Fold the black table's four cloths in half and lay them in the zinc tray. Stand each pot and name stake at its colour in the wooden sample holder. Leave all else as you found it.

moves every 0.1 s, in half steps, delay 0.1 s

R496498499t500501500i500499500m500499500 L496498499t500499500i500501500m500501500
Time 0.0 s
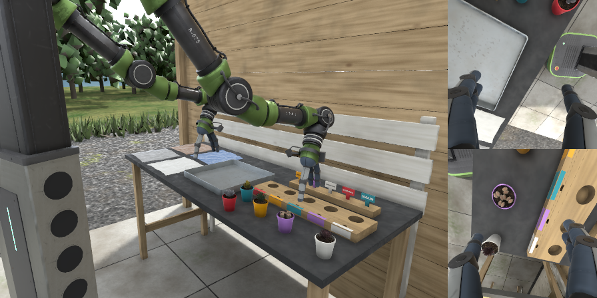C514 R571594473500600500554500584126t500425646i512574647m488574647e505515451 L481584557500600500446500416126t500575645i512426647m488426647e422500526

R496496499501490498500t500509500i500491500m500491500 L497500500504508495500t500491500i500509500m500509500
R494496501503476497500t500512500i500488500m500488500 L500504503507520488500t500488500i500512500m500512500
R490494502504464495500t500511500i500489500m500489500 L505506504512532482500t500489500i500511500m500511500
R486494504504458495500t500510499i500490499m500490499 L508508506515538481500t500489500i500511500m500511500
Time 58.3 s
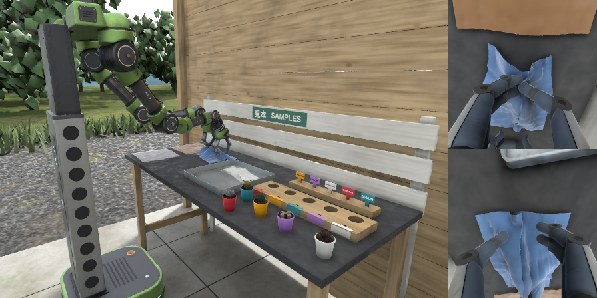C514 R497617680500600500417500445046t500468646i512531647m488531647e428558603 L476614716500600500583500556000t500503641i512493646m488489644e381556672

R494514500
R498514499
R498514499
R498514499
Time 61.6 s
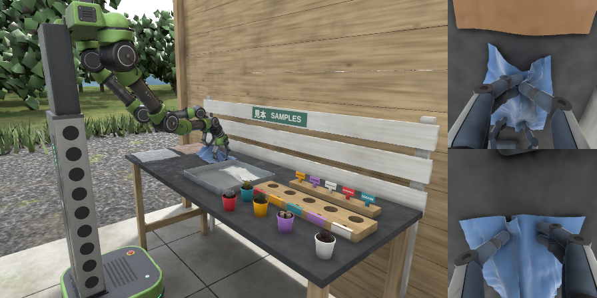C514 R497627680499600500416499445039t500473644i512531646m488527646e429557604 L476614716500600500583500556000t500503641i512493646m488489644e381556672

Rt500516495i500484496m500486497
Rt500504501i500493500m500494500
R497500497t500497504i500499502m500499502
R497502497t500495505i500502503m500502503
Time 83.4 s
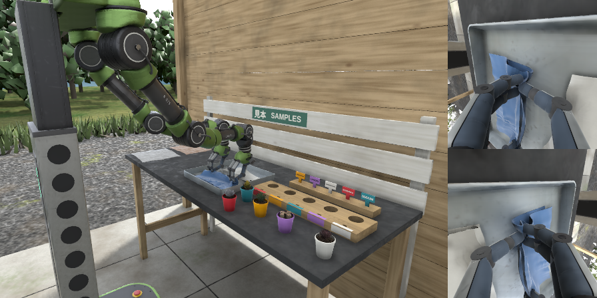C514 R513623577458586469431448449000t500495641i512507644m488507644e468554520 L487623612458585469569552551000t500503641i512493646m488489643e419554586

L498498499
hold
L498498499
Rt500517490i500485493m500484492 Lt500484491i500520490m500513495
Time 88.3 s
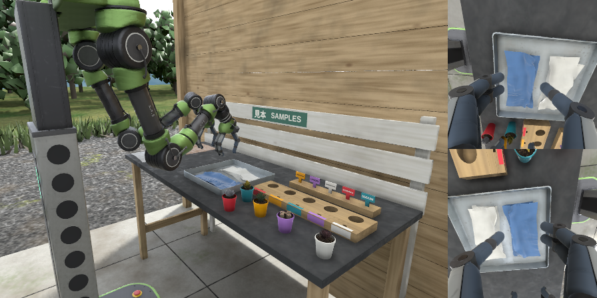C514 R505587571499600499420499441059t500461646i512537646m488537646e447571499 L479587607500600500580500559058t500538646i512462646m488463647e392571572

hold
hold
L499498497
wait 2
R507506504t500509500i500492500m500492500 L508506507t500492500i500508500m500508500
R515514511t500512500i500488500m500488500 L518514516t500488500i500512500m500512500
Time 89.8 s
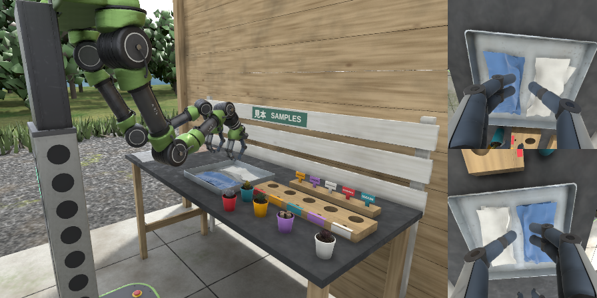C514 R517596579499600500419499441020t500482645i512519646m488518646e452568504 L491596617499600499580501559020t500519645i512481646m488482646e399568576

R544538532t500499500i500499500m500499500 L546536539t500501500i500501500m500501500
R545538530i500501501m500502501 L546536539t500504502m500498501
R545538530 L546538539
R545538530501500498500 L546536539
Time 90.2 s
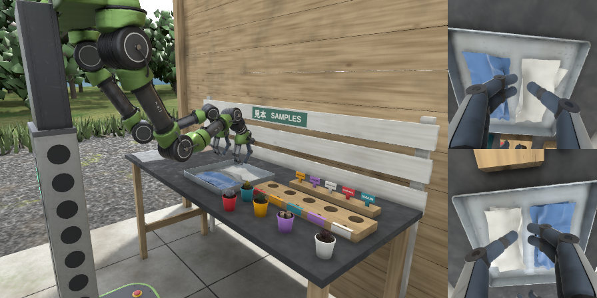C514 R525603585499600500419499441017t500483645i512517646m488516646e456565508 L499603624499600499580501559016t500517645i512483646m488484646e406564580

R543536529 L544536538
R539536528 L541536535
R527542520 L529544527
R513550511 L518550515
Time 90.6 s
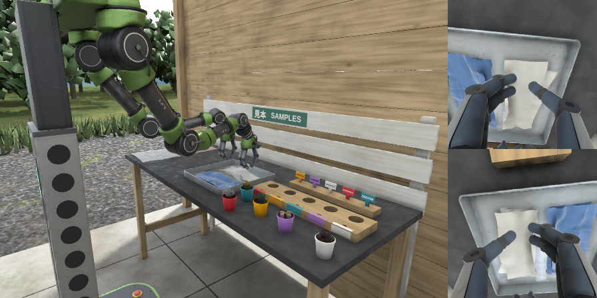C514 R532610590500600500420500441020t500481645i512518646m488518647e462561513 L507610630499600499580501559019t500519646i512482646m488482646e413559584

R505552504 L506554506
R500550500 L502554501
R500546500 L502550501
R500540500 L502542501501500498500
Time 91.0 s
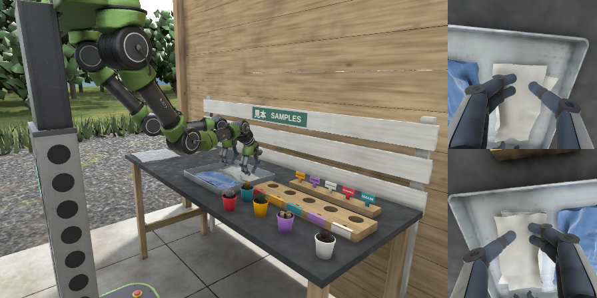C514 R534619591500600500420500441020t500481645i512518646m488518647e463560514 L508619632499600499580501559019t500519646i512482646m488482646e415557586

R501526498 L502528501
R499512497
hold
hold
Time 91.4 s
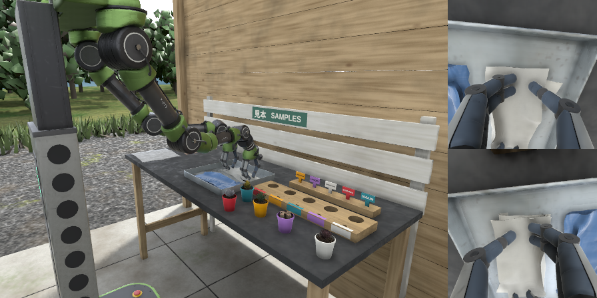C514 R534623591500600500420500441020t500481645i512518646m488518647e463559515 L509624632500600500580500559019t500519646i512482646m488482646e416556586

R498498499
hold
R498500499 L498500499
R498502499 L498502499
R498504499 L498504499
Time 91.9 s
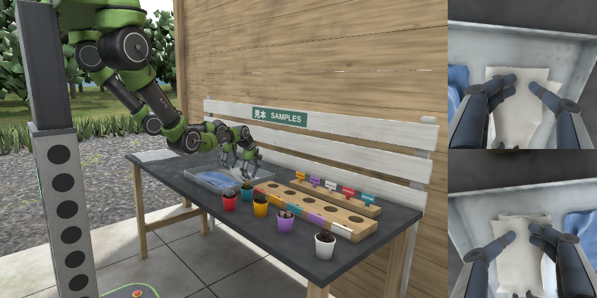C514 R534624591500600500420500441020t500481645i512518646m488518647e463559515 L509624632500600500580500559019t500519646i512482646m488482646e416556586

R499506497 L498506499
L498506499
hold
R498500499 L497502497
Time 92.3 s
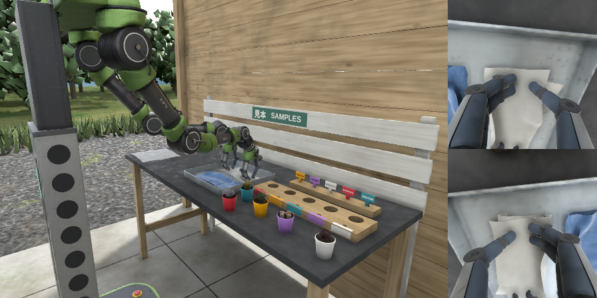C514 R534625591500600500420500441020t500481645i512518646m488518647e463559515 L509625632500600500580500559019t500519645i512482646m488482646e416556586

R498500499 L497502497
hold
R498500499
L498500499
R498502499
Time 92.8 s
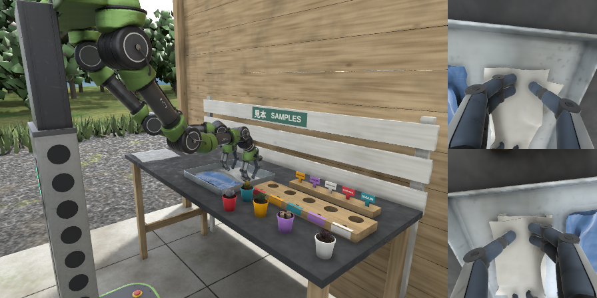C514 R534625591500600500420500441020t500481645i512518646m488518647e464559515 L509625632500600500580500559019t500519645i512482646m488482646e416556586

Li500500501
R497502497 L501500498t500501500
R496500494 L504500499
R492500493 L507500498
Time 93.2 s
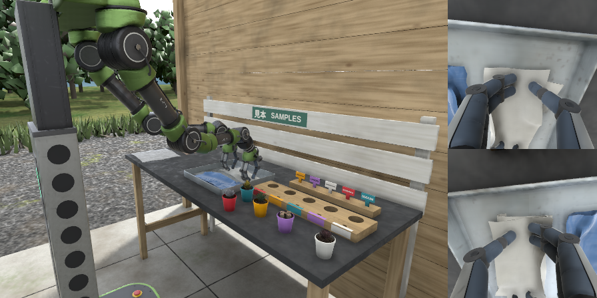C514 R534625591500600500420500441020t500481645i512518646m488518647e463559515 L509625632500600500580500560019t500519645i512482647m488482646e417556586

R492500493 L507500498i500499500
R491500495 L507500498
R493500496i500501501 L506500500
R493502496 L508498501
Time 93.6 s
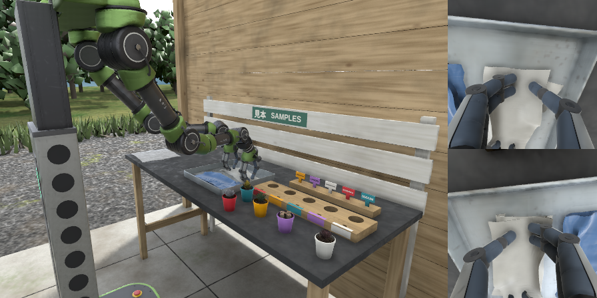C514 R532625590500600500420500441020t500481645i512517646m488518647e463560514 L511625632500600500580500559019t500519645i512482647m488482646e418554587

R494500494 L508498501
R492500493 L506500500
R492500493 L506500500t500501501
R492502493i500502501 L506500500
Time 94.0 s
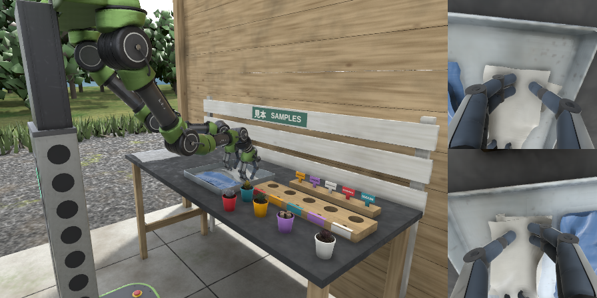C514 R532625589500600500420500441019t500481645i512517646m488518647e462561513 L512625632500600500580500559019t500519645i512482647m488482646e420553587

R491502495 L506500500
R493500496i500503501 L506500500
R493500496 L506500500
R494500494 L506500500
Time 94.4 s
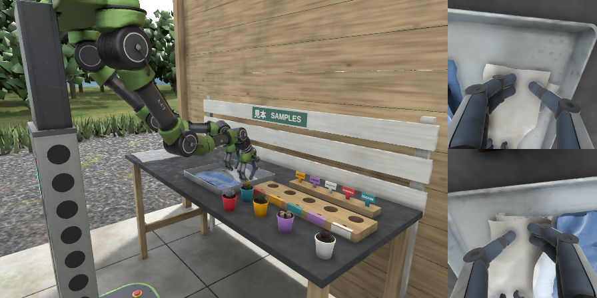C514 R531626589500600500419500441019t500481645i512517646m488518647e461562512 L514625632500600500580500559019t500519646i512482647m488482646e421552588

R493500496 L506500500
Ri500503501
hold
Ri500503501
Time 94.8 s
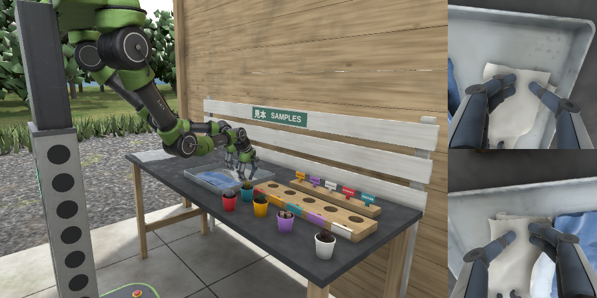C514 R530625588500600500420500441020t500481645i512517646m488518647e460562511 L515625633500600500580500559019t500519646i512482647m488482646e423550588

Lt500502500
hold
R499500497i500503501 L496498499
R499490497 L496486499
R499478497 L498472499
R498466499i500503501 L498458499
R498458499i500499500 L498450499t500499500
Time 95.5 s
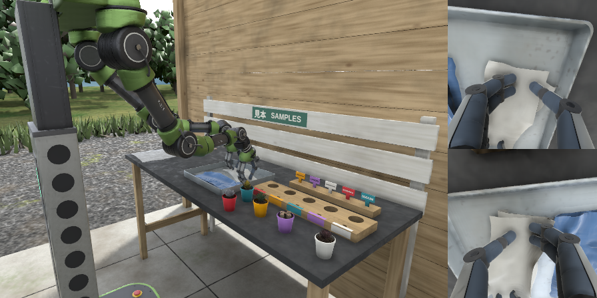C514 R530624588500600500420500441021t500481645i512520647m488518647e460562511 L515624633500600500580500559021t500520646i512482647m488482646e422551588

R498454499 L497446497
R498450499t500495500i500502499m500505500 L495444496t500504500i500495500m500495500
R495448496t500487500i500512499m500513500 L485444489502500501500t500513500i500487500m500487500
R491446495t500481500i500518499m500519500 L474448483t500519500i500481500m500481500
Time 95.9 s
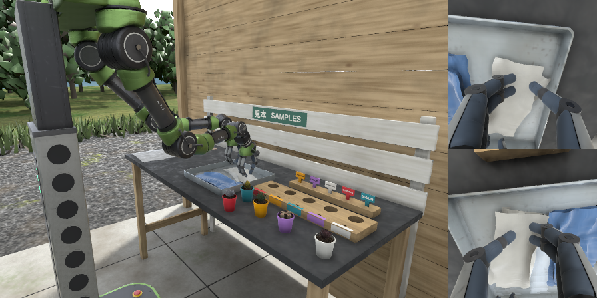C514 R530617588500600500419500441022t500480645i512520647m488519647e460563511 L515615632500600500580500560022t500520646i512481647m488481646e421552587

R486446491i500515500 L466448476i500485500
R484446491 L461450472
R482446490 L461448472t500503500
R482446490500498500500 L461450472
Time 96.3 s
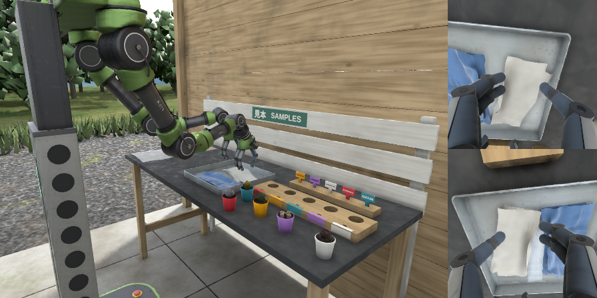C514 R528608587500600500420500441057t500462645i512536647m488536647e459563510 L510607629500600501580499560057t500538646i512464647m488464646e416557585

R483446488 L462450475
R483448488 L464452475
R485448489500500500500 L464452475
R484450491 L466454476
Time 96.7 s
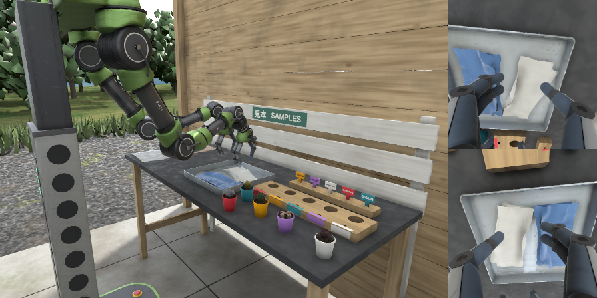C514 R525599585500600500420500440059t500461645i512537647m488537647e458564509 L504598625500600501580499560059t500539646i512463647m488463646e411561582

R484454491 L468456477
R484458491 L469460479
R486462491 L471464480
R488466492 L476468484
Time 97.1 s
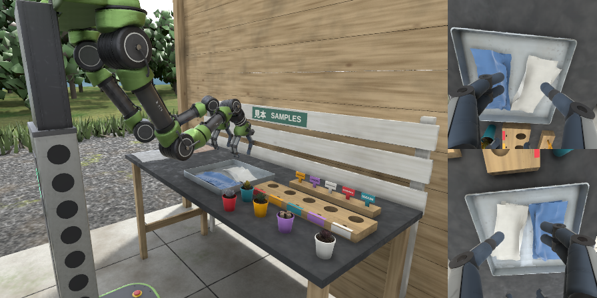C514 R523592584500600500420501440059t500461645i512537647m488537647e457564509 L498591621500600501580499559059t500539646i512463647m488463646e408563580

R493476496 L483478488
hold
hold
hold
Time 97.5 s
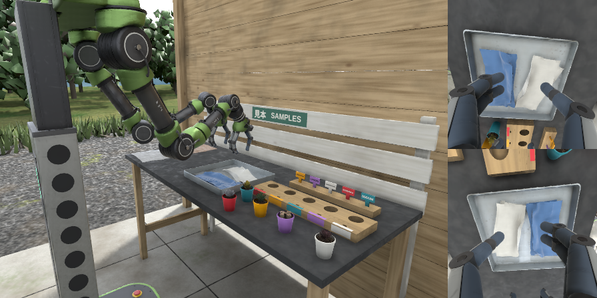C514 R522587583500600500420500440059t500461645i512537647m488537647e457564510 L495587619500600501580499560059t500539646i512463647m488463646e406564579

hold
hold
R498508499499500502500t500504500i500496500m500496500 L502508501t500496500i500504500m500504500
R497520501496502505500t500512500i500488500m500488500 L508520503501502498500t500488500i500512500m500512500
R497530501496502507500i500488500m500488500 L513532504t500488500i500512500
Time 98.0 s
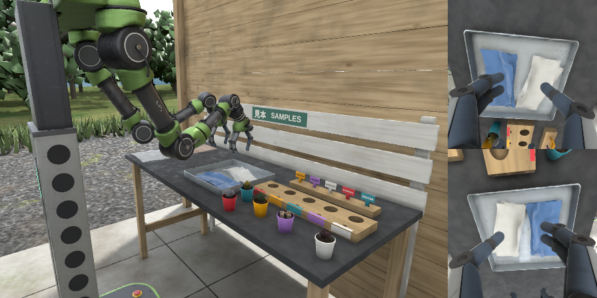C514 R522587583500600500420500440058t500462645i512537647m488537647e457564510 L495587619500600501580500559058t500538646i512463647m488463646e406564579

R499536504495502509500i500493500m500493500 L515538507501502496500t500495500i500504500m500503500
R499540504495502509500t500508499i500494499m500494499 L516542508t500491498i500507499m500507499
R499542504492502510500t500502500i500497500m500497500 L516546508501502496500t500496500i500504500m500503500
R499546504492502510500t500507498i500493498m500493498 L518548508504502495500t500492498i500507498m500506499
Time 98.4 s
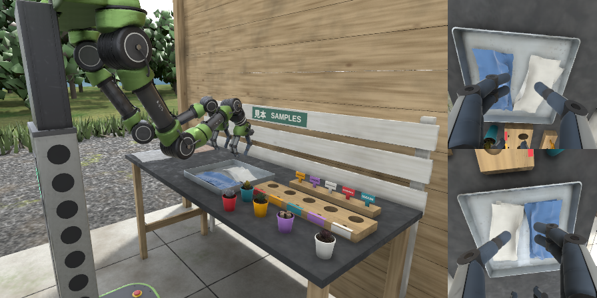C514 R522593584495600497419494441035t500474645i512526647m488526647e458563511 L498593620501600501581498559037t500527645i512473647m488472646e406564579

R498548506492502510500t500516494i500486496m500486496 L518550508504502495500t500482493i500515495m500514496
R498550506492502512500t500503500i500497500m500498500 L520550509504502495500t500497500i500502500m500502500
R498548506492504512500t500495503i500504502m500504502 L520552509t500506503i500496502m500498502
R499548504492504512500 L520552509502502494500t500511504
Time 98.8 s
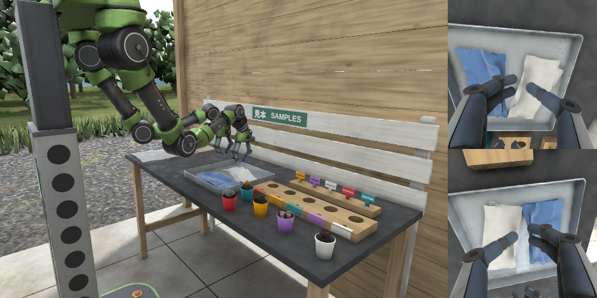C514 R521602585489599492419486443014t500485642i512516644m488516644e460562513 L501602622503600503582496558012t500513642i512484644m488483644e406564579

R499550504492504510500 L520552509502502494500i500496501m500497501
R499548504493502508500t500498500 L516550508
R499546504496502507500 L511548506503502497500
R497544501496500505500 L506548502
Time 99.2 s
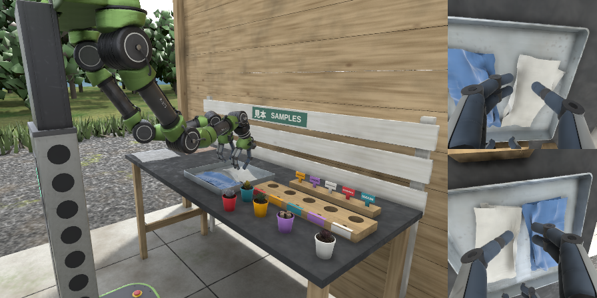C514 R521610586482598488419478445029t500476646i512522647m488523647e463559516 L505611624506600503582493557029t500524646i512477647m488477647e407564580

R498540499 L502546501
R498536499 L499542497
R498530499 L498534499
R498520499 L496522499
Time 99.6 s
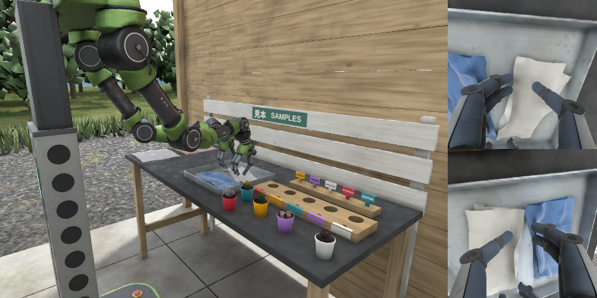C514 R521618586480597486420475446030t500476645i512523647m488523647e464558517 L506619624507600504582492556030t500524646i512477647m488477647e407563580

L498510499
hold
hold
hold
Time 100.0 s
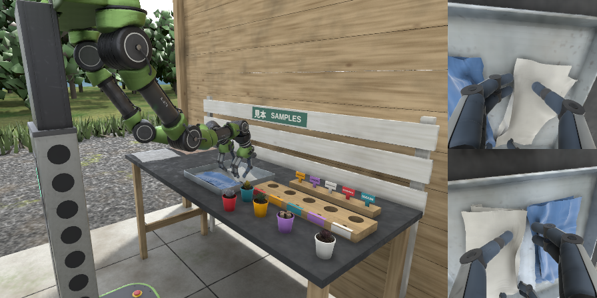C514 R521620586480597486420475446030t500476645i512523647m488523647e464558517 L506623624507600504582492556030t500524646i512477647m488477647e407563580

R499506497 L498504499
R499512497 L498508499
R499516497 L498512499
R499514497 L498512499
R499512497 L498512499
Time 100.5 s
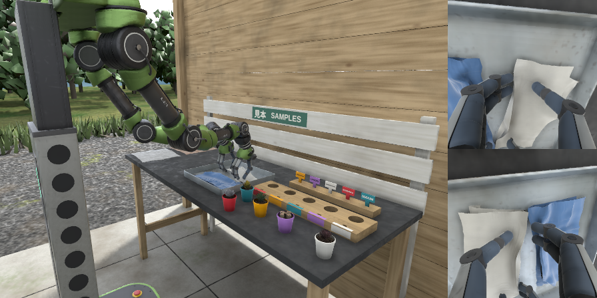C514 R521623586480597486420475445030t500476645i512523647m488523647e464558517 L506624624507600504582492556030t500524646i512477647m488477647e407563580

R498510499 L499508497
R502506501 L499504497
R505502504
R507500504
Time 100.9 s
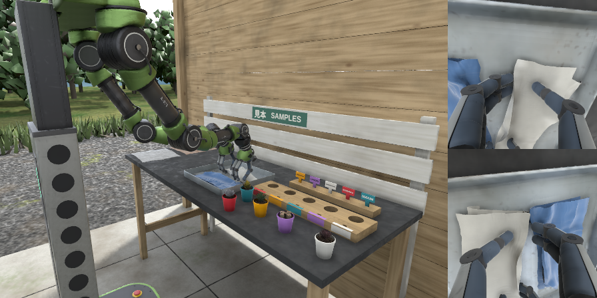C514 R522624586480597486420475445029t500477645i512523647m488523647e464558517 L506625624507600504582492556030t500524646i512477646m488478646e407563580

R508500507
R510500508t500498501
R510500508 Lm500499500
R508500507
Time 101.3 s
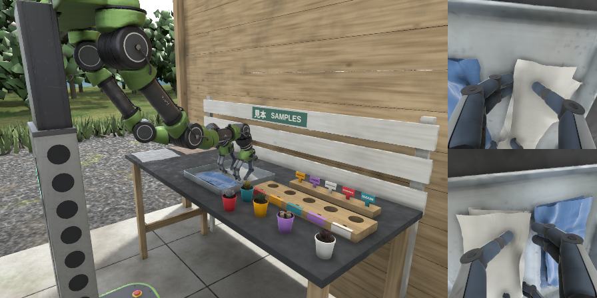C514 R523624587480597486420475446029t500477645i512523647m488523647e465556519 L506625624507600504582492556029t500524646i512477646m488478646e407563580

R509500505
R509500505t500497501 Lm500499501
R509500505503500499500 Li500499501
R503502503506500494500t500497501
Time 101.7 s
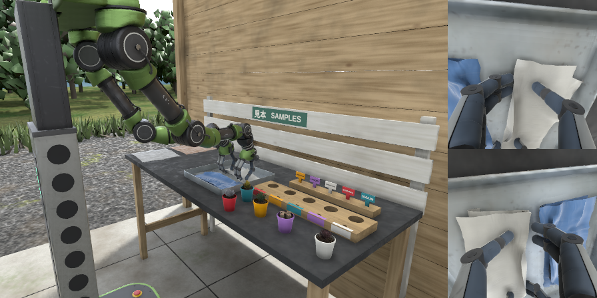C514 R525624589480597486420476445029t500477645i512523647m488523647e467554520 L506625624507600504582492556029t500524646i512477646m488477646e407563580

R500502500511500485500t500496501 Lm500499501
R495504496513500479500
R493504496516500478500 Lm500499500
R493504496516500478500 Li500499500
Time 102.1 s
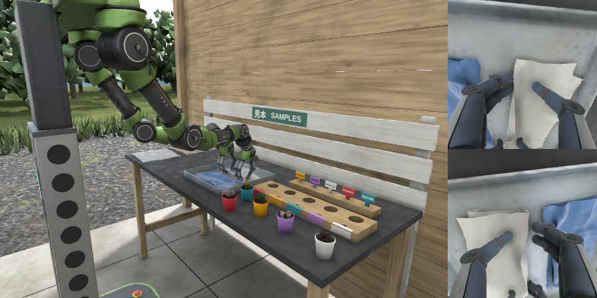C514 R526625589488599492418486444030t500476646i512523647m488523647e464557517 L506625624507600504582492556030t500524646i512477647m488477647e407563580

R495506496516500478500 Lm500498500
R495506496516500476500 Li500498500
R495504496516500478500t500499500
R495502496511500485500
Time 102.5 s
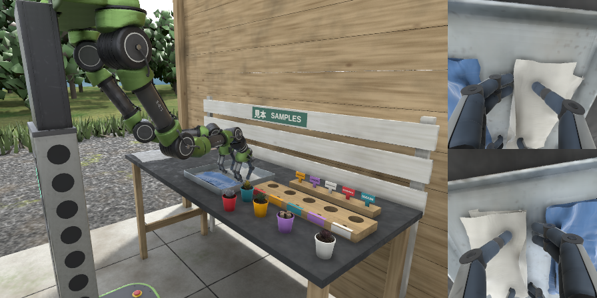C514 R525626589501600501417502444031t500474646i512523647m488523647e458563511 L506625624507600504582492556030t500524646i512477646m488477646e407563580

hold
R498502499501500496500t500502500
hold
Ri500501500
